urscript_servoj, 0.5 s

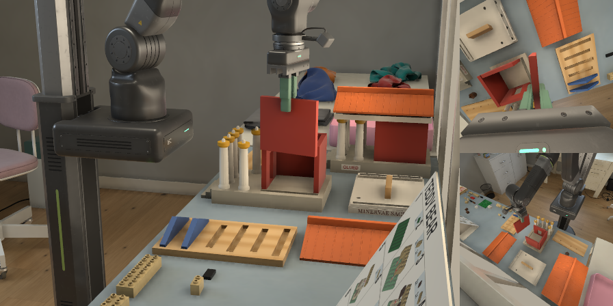R joints 16 36 90 0 55 -1, 498 -197 248, 0 0 -100, -27 -96 0, 12. Torso joints 541. Base. Camera 757 -1552 521, -27 93 -27, 96 27 -1
servoj([0.2856, 0.6208, 1.5658, -0.0023, 0.9528, -0.0131])
rq_move(228)
set_torso([0.541])
set_base([0.000, 0.000, 0.0000])

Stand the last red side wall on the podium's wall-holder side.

servoj([0.2092, 0.6052, 1.6307, 0.0042, 0.9062, -0.2080])
rq_move(255)
